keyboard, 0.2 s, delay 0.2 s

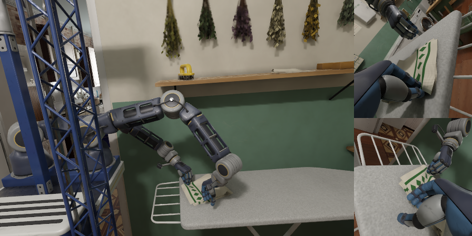R 98 538 701, -3 100 -9, -47 6 88, 29, tips 12 18 105, 17 59 105, 3 60 105, -10 60 102. L 14 574 895, 20 97 -16, -75 26 61, 0, tips 11 -32 105, 16 -43 106, 4 -37 105, -11 -38 102. Camera 1470, -2 24 97, 100 7 0

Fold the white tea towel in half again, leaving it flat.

L> r10 thumb -2 21 5 index 1 -19 5 middle -1 -17 2 ring -1 -13 0
